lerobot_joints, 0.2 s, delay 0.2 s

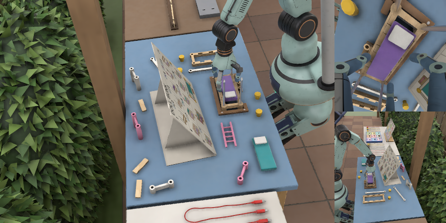R joints -21 3 134 -8 33 26, 285 111 70, 0 -1 -100, 100 1 0, 90, tips 0 -54 147, 46 27 147, -46 26 147. Torso joints 150. Base. Camera 520 1328 1164, 1 -70 -71, -99 8 -10
{"j1.pos": -20.5, "j2.pos": 2.6, "j3.pos": 134.1, "j4.pos": -8.0, "j5.pos": 32.9, "j6.pos": 26.2, "grip.pos": 63, "thumb_x.pos": 0.0, "thumb_y.pos": -53.5, "thumb_z.pos": 146.9, "index_x.pos": 45.7, "index_y.pos": 26.5, "index_z.pos": 146.7, "middle_x.pos": -45.6, "middle_y.pos": 26.3, "middle_z.pos": 146.8, "t1.pos": 149.8, "forward.pos": 0.0, "left.pos": 0.0, "turn_left.pos": 0.0}

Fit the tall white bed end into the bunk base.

{"j1.pos": -20.7, "j2.pos": 1.1, "j3.pos": 133.6, "j4.pos": -7.7, "j5.pos": 34.9, "j6.pos": 25.9, "grip.pos": 63, "thumb_x.pos": 0.0, "thumb_y.pos": -53.4, "thumb_z.pos": 146.9, "index_x.pos": 46.0, "index_y.pos": 26.5, "index_z.pos": 146.6, "middle_x.pos": -46.1, "middle_y.pos": 27.1, "middle_z.pos": 146.8, "t1.pos": 149.8, "forward.pos": -0.2, "left.pos": 0.0, "turn_left.pos": 0.0}
